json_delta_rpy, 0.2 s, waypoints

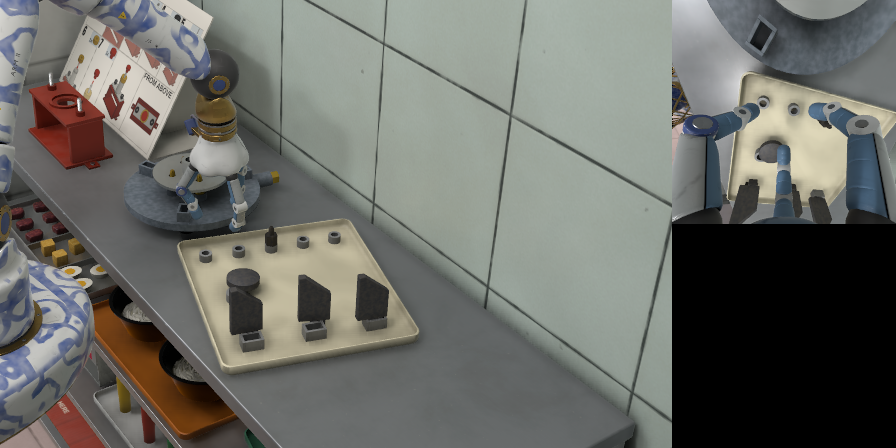R 504 32 91, 7 4 -100, 77 -64 3, 64, tips 0 -40 147, 35 20 147, -35 20 147. Base. Camera -466 -1195 1040, 60 60 -53, 72 -69 4

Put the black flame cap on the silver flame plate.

{"arm": {"position": {"x": -21.2, "y": -55.6, "z": -14.3}, "rotation": {"roll": -2.1, "pitch": 3.4, "yaw": -2.6}, "thumb": {"thumb_x": 0.0, "thumb_y": 0.1, "thumb_z": -0.1}, "index": {"index_x": -0.1, "index_y": -0.6, "index_z": -0.1}, "middle": {"middle_x": -0.2, "middle_y": 0.8, "middle_z": 0.0}}, "base": {"forward": -0.1, "left": -0.1, "turn_left": 0.0}}
